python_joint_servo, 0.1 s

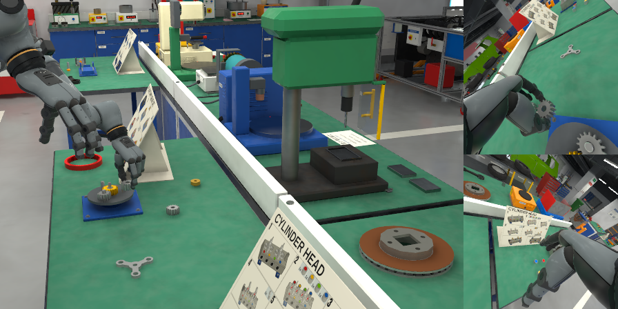R joints 84 104 -58 119 -97 88 -114, 480 -295 1255, 0 0 -100, 87 -50 0, 96, tips 17 -13 122, 29 106 123, 6 107 125, -18 107 121. L joints 26 95 -60 125 68 -21 8, 474 295 929, 0 -1 -100, -77 64 -1, 20, tips 16 -21 123, 26 -70 125, 6 -45 64, -14 -43 56. Torso joints 743. Base. Camera 756 -1211 1559, 2 94 -34, 100 -2 -1
right.servo_j([1.461, 1.814, -1.013, 2.078, -1.697, 1.528, -1.992])
right.gripper.move(0.096)
right.move_thumb(0.017, -0.013, 0.122)
right.move_index(0.029, 0.106, 0.123)
right.move_middle(0.006, 0.107, 0.125)
right.move_ring(-0.018, 0.107, 0.121)
left.servo_j([0.460, 1.660, -1.043, 2.186, 1.191, -0.371, 0.146])
left.gripper.move(0.020)
left.move_thumb(0.016, -0.021, 0.123)
left.move_index(0.026, -0.070, 0.125)
left.move_middle(0.006, -0.045, 0.064)
left.move_ring(-0.014, -0.043, 0.056)
torso.move(0.743)
base.move(0.000, 0.000, 0.000)

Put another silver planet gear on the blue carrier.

right.servo_j([1.461, 1.815, -1.013, 2.078, -1.696, 1.528, -1.992])
left.servo_j([0.508, 1.762, -1.058, 2.145, 1.692, -0.357, -0.354])
left.gripper.move(0.005)
left.move_thumb(0.020, -0.040, 0.119)
left.move_index(0.025, -0.053, 0.121)
left.move_ring(-0.013, -0.042, 0.056)
